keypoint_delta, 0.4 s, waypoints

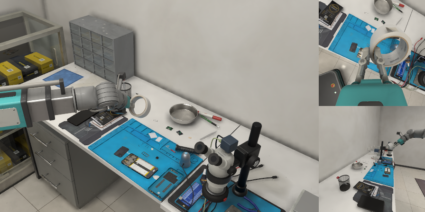R -89 690 977, 31 67 67, 95 -21 -23, 7. Camera 1016, 2 58 82, 100 -3 0

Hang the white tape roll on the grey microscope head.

R558485374580449500561443495
